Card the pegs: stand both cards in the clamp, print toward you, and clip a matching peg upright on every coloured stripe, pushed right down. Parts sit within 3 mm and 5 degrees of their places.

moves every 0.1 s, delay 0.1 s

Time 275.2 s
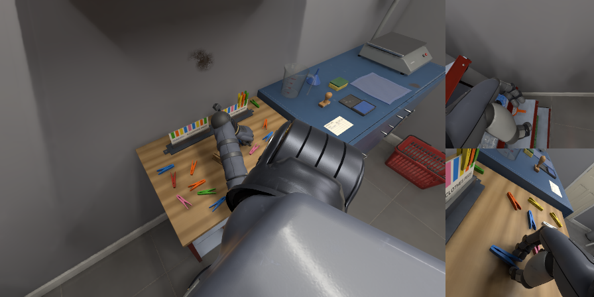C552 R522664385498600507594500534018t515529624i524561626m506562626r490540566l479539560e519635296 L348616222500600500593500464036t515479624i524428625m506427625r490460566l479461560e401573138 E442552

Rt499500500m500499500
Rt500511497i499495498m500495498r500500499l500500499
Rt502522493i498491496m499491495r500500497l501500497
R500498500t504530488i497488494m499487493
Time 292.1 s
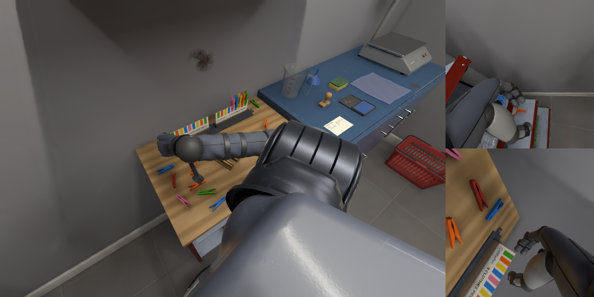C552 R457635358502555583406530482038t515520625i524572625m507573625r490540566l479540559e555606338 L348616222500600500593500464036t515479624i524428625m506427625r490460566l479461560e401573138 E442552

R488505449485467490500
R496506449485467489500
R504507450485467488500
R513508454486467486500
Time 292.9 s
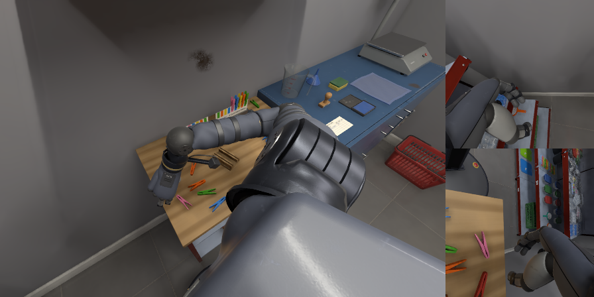C552 R459642315469589533481528406038t515520625i524572625m507573625r490540566l479540559e549595349 L348616222500600500593500464036t515479624i524428625m506427625r490460566l479461560e402573138 E442552

R543514485491467481500
R546516496493467480500
R546518504495468480500e491499502
R541520511497472481500e491500502
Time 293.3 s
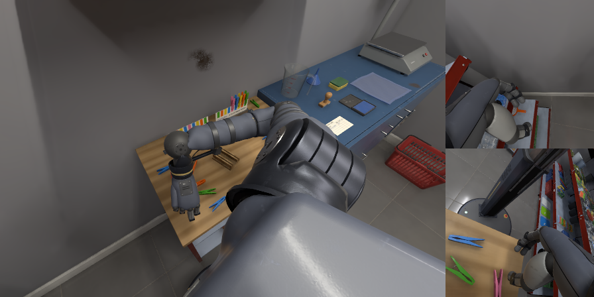C552 R478648307485598509535514407038t515520625i524572625m507573625r490540566l479540559e546594350 L348616222500600500593500464036t515479624i524428625m506427625r490460566l479461560e401573138 E442552

R533520515499477484500
R519520509500486490500
R506518502
R501511500
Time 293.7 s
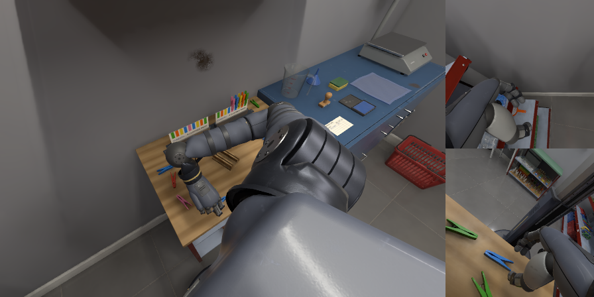C552 R492657311504600504566500424038t515520625i524572625m507573625r490540566l479540559e543596350 L348616222500600500593500464036t515479624i524428625m506427625r490460566l479461560e401573138 E442552

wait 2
R500500500
hold
R500500500500499500500
R500504500t500507500i500495500m499495500
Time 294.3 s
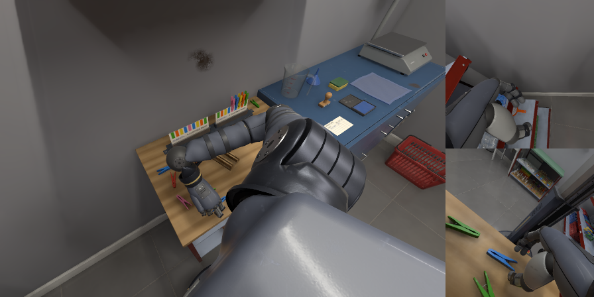C552 R492660311505600505566500425038t515520625i524572625m507573625r490540566l479540559e543597349 L348616222500600500593500464036t515479624i524428625m506427625r490460566l479461560e401573138 E442552

R501510500500500500500
R501512500i500495500m500495500
R500510500t500506500i500495500m500495500
R500506500t500505500i500495500m500495500
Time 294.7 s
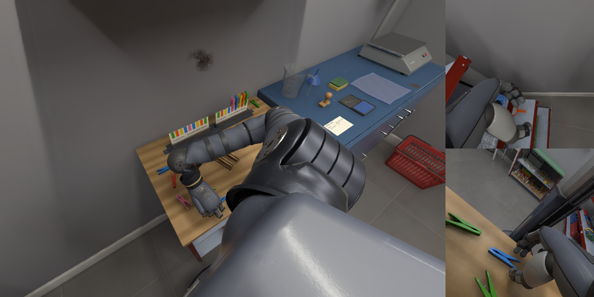C552 R493663311505600505566500425027t515526625i524568625m506569625r490540566l479540559e542598349 L348616222500600500593500464036t515479624i524428625m506427625r490460566l479461560e401573138 E442552

R500503500t500505500i500495500m500495500
Rt500506500i500495500m500495500
Rt500506500i500495500m500495500
Rt500502499i500499500m500499500
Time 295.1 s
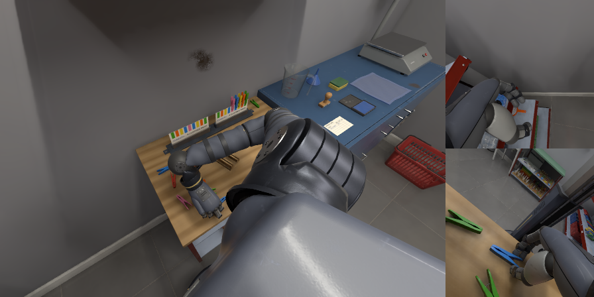C552 R493665311505600504566500425016t515531625i524562626m506563625r490540566l479540559e542599348 L348616222500600500593500464036t515479624i524428625m506427625r490460566l479461560e401573138 E442552

Rt501512496i499495498m500495498r500500499l500500499
Rt502523491i498490496m499491495r500500497l500500497
Rt503529488i498486495m499487494
R501493502r500500497
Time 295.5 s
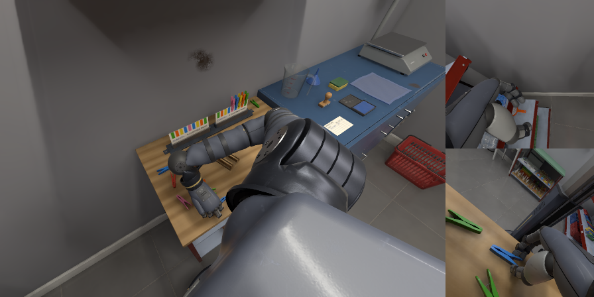C552 R493665311505600504566500425013t515534624i524561625m506562625r490540565l479540558e542599348 L348616222500600500593500464036t515479624i524428625m506427625r490460566l479461560e401573138 E442552

R501480505t504523490i498486495m500488495r500500497l501501498
R500469517501501500500t504518493m500491496l501501498
R500465535502502500500t503513495i498490496m500494497r500500497l501501498
R496468546509506500500t503516494i498489496m499493497r500500497l500500498
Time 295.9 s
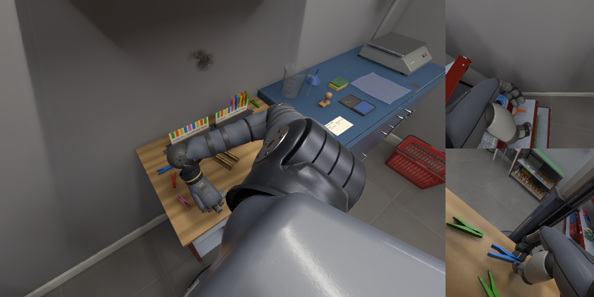C552 R493657314505600505566501425004t514539623i524558625m506559624r490540561l479540555e544594351 L348616222500600500593500464036t515479624i524428625m506427625r490460566l479461560e401573138 E442552

R489477549519514501500t504519492i498488495m499491496l500500498
R484484548527520503500t504523490i497487495m499490495r500501497l500500498
R483488545530523504500t504520492i497488496m500491496l500500498
R484490542530524505500t505522490i497487495m500491496l500501498
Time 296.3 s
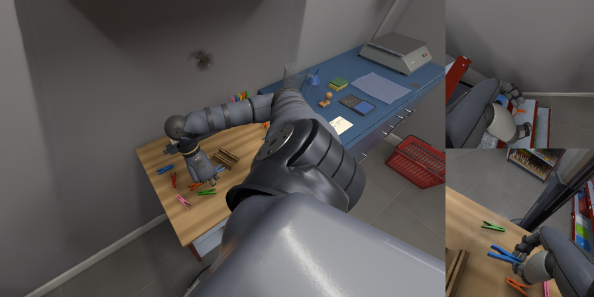C552 R489646336506595529550522417005t514538623i524558625m506558624r490540558l479541553e545586354 L348616222500600500593500464036t515479624i524428625m506427625r490460566l479461560e401573138 E442552

R486491541529525506500r499501499
R487492540528526507500t505523490i498486494m499490495l500501499
R489493538528526508500t504522491m499490496r499502499
R492493536528525510500
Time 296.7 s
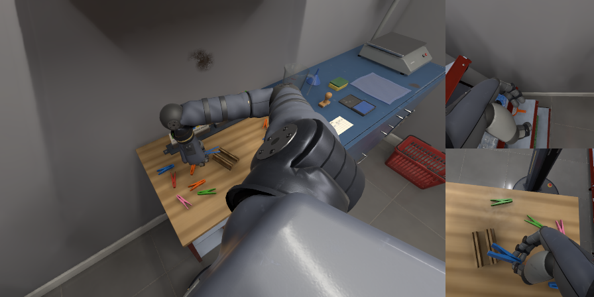C552 R483641356517576563515561422004t515539623i523558625m507558624r490541556l478542551e544584356 L348616222500600500593500464036t515479624i524428625m506427625r490460566l479461560e401573138 E442552

R494493535528525511500
R496493534528526512500
R498493532528525514500
R500493531528524515500
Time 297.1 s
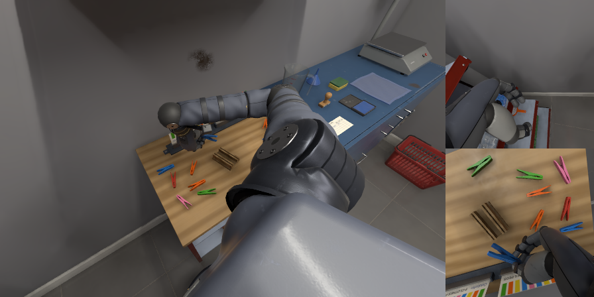C552 R481637372537549579478587456004t514539623i523558625m506558624r490543556l478542551e542585356 L348616222500600500593500464036t515479624i524428625m506427625r490460566l479461560e401573138 E442552

R503493529527524516500
R505494527527523516500
R507493526528521517500
R509492524529520518500
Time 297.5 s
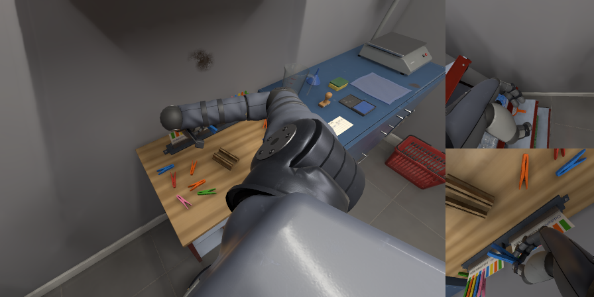C552 R483632386558528577449586507004t514539623i523558625m506558624r490543556l478542551e542587355 L348616222500600500593500464036t515479624i524428625m506427625r490460566l479461560e401573138 E442552

R511492523529519519500
R512491521530517519500
R514490520531516519500
R516490519531514520500
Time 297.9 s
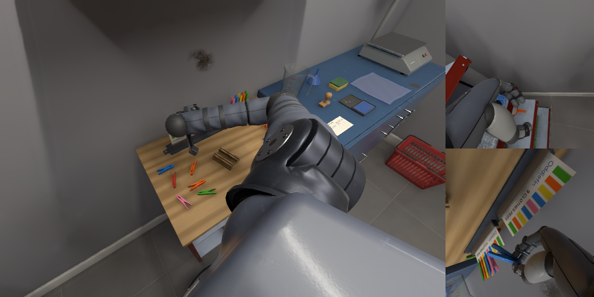C552 R488628396573514567438555557004t514539623i523558625m506558624r490543556l478542551e544590353 L348616222500600500593500464036t515479624i524428625m506427625r490460566l479461560e401573138 E442552

R518490520532512520500
R516491525528509516500
R513494532519505510500
R510500533510502505500t505519492i498487495m499492496
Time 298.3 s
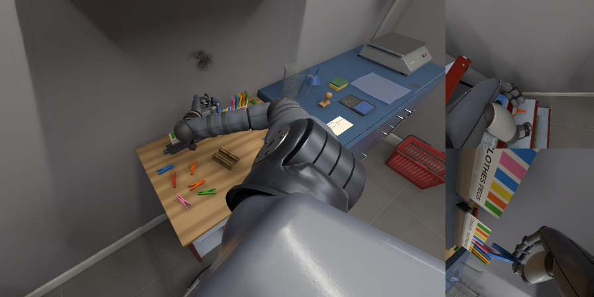C552 R495623405582508557443505582004t514539623i523558625m506558624r490543556l478542551e545592352 L348616222500600500593500464036t515479624i524428625m506427625r490460566l479461560e401573138 E442552

R507505526t505521491m499491496
R504506515t505523490i498486494m499490495
Rt504520492i498487495m500492496e500496502
Rt504515495i499489496m500494497
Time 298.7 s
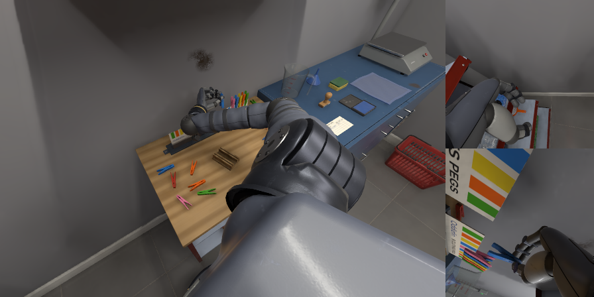C552 R499624416583507556445495583004t515539623i523558625m506557624r490543556l478542551e545592351 L348616222500600500593500464036t515479624i524428625m506427625r490460566l479461560e401573138 E442552

R500499500
hold
Rt503518493i498490496m499494497
hold
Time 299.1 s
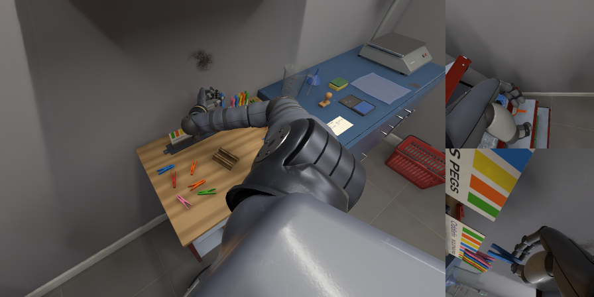C552 R499625416583507556444495583007t515536624i524558625m506558624r490543556l478542551e544591352 L348616222500600500593500464036t515479624i524428625m506427625r490460566l479461560e401573138 E442552

hold
R507502502
R513504505501500499500
R517506508
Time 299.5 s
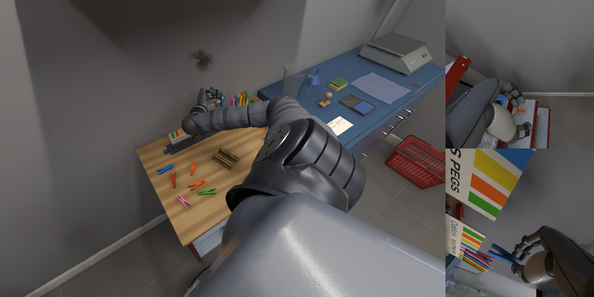C552 R500625417583507556444495583007t515536624i524558625m506558624r490543556l478542551e545591352 L348616222500600500593500464036t515479624i524428625m506427625r490460566l479461560e402573138 E442552

R517508510500500500500
R512510508
R506511504
R502512502
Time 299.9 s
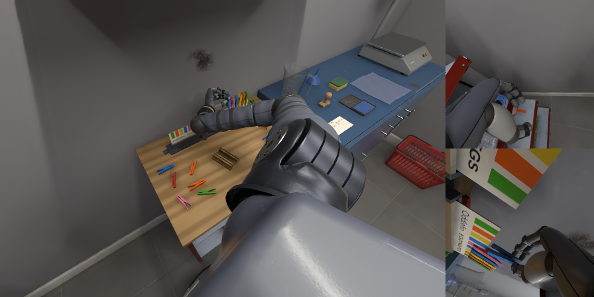C552 R506628420583506556444495583007t515537624i524558625m506558624r490543556l478542551e548590352 L348616222500600500593500464036t515479624i524428625m506427625r490460566l479461560e401573138 E442552

R500511500
R500508500
R500505500
R500503500
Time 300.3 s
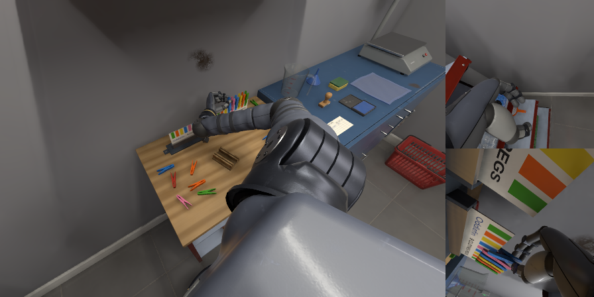C552 R507633421583506556444495583007t515537624i524558625m506558624r490543556l478542551e547592351 L348616222500600500593500464036t515479624i524428625m506427625r490460566l479461560e402573138 E442552

hold
hold
hold
Rt504514495i498491497m500496498
R500499500t503511497i498493498m500497499
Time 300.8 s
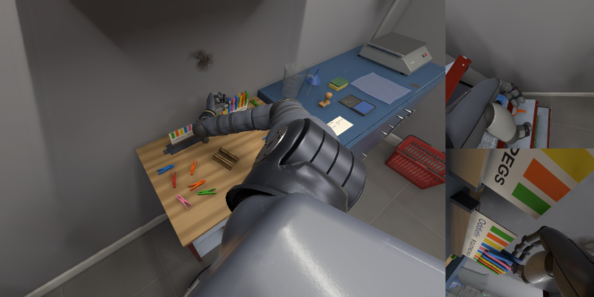C552 R507634421583506556444495583007t515536624i524558625m506559624r490543556l478542551e547592351 L348616222500600500593500464036t515479624i524428625m506427625r490460566l479461560e401573138 E442552

R500500500t503509497m500497499
R500502500t502509497i498493497m500497499
R500504500i499493498m500497499
R500504500t502510497i499494498m500498499
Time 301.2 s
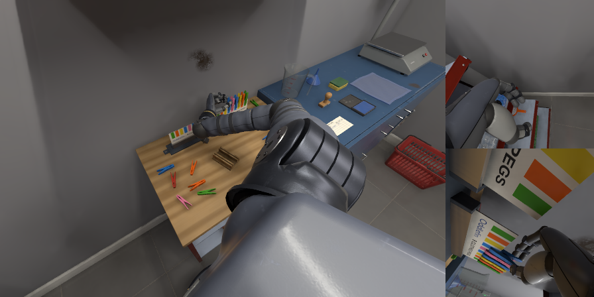C552 R507634421583506556444495583013t516532625i524559625m506560625r490543556l478542551e547593351 L348616222500600500593500464036t515479624i524428625m506427625r490460566l479461560e401573138 E442552

Ri499495498
Rr500500501l500500501
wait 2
R500500500t501505499i500497499m500498499
Rt500499500i500499500m500499500r500500499l500500499
